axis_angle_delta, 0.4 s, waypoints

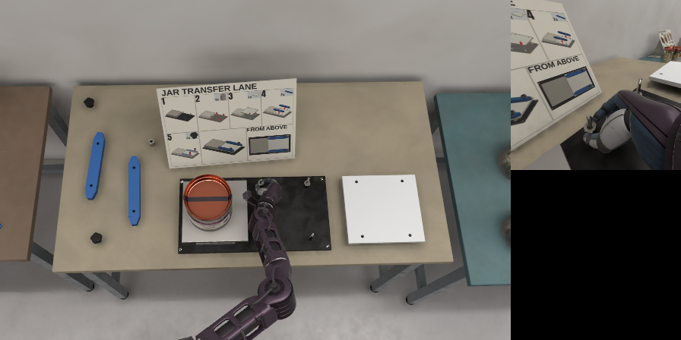R 460 -642 34, 70 4 -71, 6 -100 0, 8, tips 12 24 104, 15 51 106, 6 38 53, -9 36 47, -18 35 43. Base. Camera -25 -298 1608, 32 -20 -93, -49 -87 3

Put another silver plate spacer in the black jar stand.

position: 0.1 0.0 -1.2; rotation: -0.75 0.43 -0.50 0.1; gripper: 0.0; thumb: 0.3 1.5 -0.5; index: 0.1 -1.5 -0.5; ring: 0.1 -0.1 0.1; little: 0.0 0.0 0.0
base: 0.0 0.0 0.0
